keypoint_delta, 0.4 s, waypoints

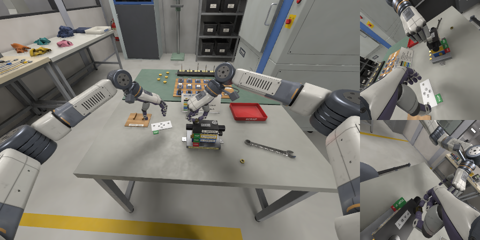R 71 408 434, 0 100 1, -97 0 -24, 5, tips 19 32 106, 18 60 108, 7 45 65, -10 42 57, -22 42 52. L -119 421 485, 0 100 0, -93 0 -37, 70, tips 15 -4 125, 21 -90 126, 4 -90 125, -12 -90 122, -27 -91 109. Base. Head -2 43. Camera 532, 0 68 73, 100 0 0

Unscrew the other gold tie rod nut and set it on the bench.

R498500499484501511517501486t499502498i501495498m500500500r500500499l500500500 L500501501499499499499499499t500500500i500500500m500500500r500500500l500499500 B500500500
